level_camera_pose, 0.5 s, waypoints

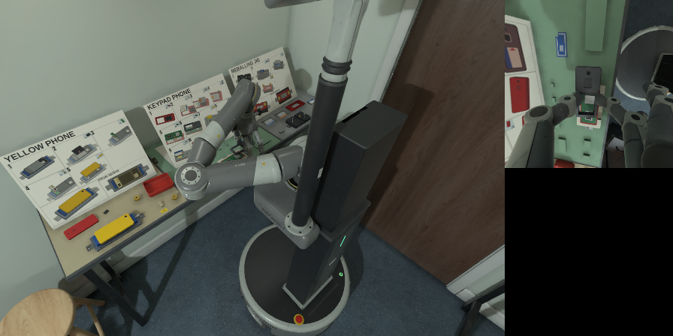R -43 781 919, -9 99 11, 67 14 -73, 20, tips 0 -23 176, 30 100 173, 0 21 179, -30 102 173. Base. Camera 859, 0 72 70, 100 0 0
R489695480491599511567514427020t500500500i500500500m500500500r500500500 B500500500

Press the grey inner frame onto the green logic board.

R479700470500600500568500426005t500505498m500491497r500498501
